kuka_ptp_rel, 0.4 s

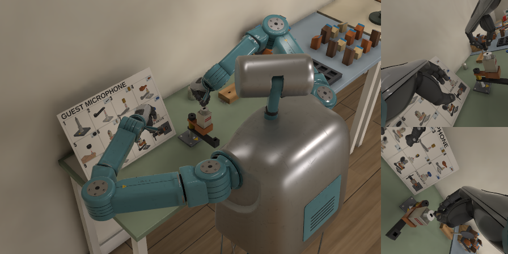R joints 120 23 -101 122 70 -99 91, 456 -108 243, 0 -33 -95, 100 -2 0, 4, tips 15 37 124, 24 56 125, 6 57 125. L joints 88 58 -83 119 71 -31 34, 507 98 223, 9 -45 -89, -75 56 -36, 37, tips 15 -20 125, 24 -73 125, 6 -73 125. Torso joints 268. Base. Camera -507 873 1379, 53 -50 -68, -69 -72 0

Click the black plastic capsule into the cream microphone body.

R: PTP_REL {A1 -1.09, A2 0.03, A3 -0.87, A4 0.58, A5 -1.61, A6 0.45, A7 0.94}
R: GRIP(0.0)
L: GRIP(36.7)
